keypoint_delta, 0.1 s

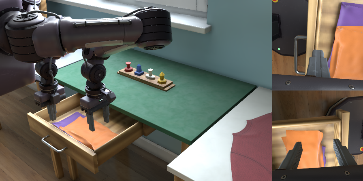R -157 640 945, 0 100 0, -67 0 -74, 59. L -356 677 1053, -3 100 -3, 67 5 74, 0. Base. Camera 1430, -2 47 88, 100 4 0

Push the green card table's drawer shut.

R524485478501500499501499499 L484503460494500494489497487 B500500500
